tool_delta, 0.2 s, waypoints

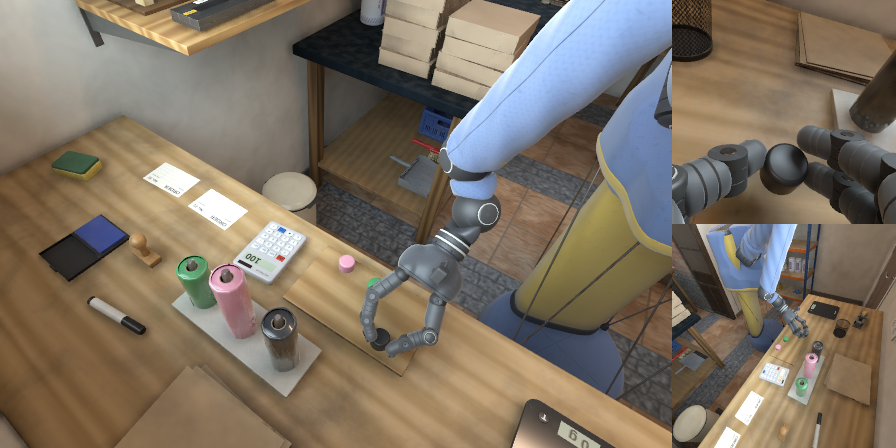R 103 604 266, -56 58 -59, -80 -21 56, 24, tips 0 -24 176, 15 19 176, -15 25 178. Base. Camera 1572, 3 76 65, 100 -4 0

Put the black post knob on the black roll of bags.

R542525493508502494485t500506498i500500500m500492498 B500500500
